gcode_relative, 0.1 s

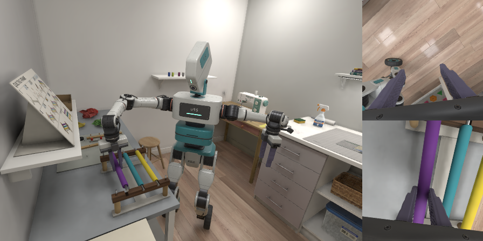R 586 -298 129, -7 6 -100, -71 70 9, 25. L 301 451 174, 0 0 -100, 97 26 0, 80. Base. Camera 1283 189 709, -91 -22 -35, -26 96 7

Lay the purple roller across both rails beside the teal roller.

T1 G91 G1 X0.3 Y-0.2 Z-6.6 A0.0 B0.0 C0.0 S15.3
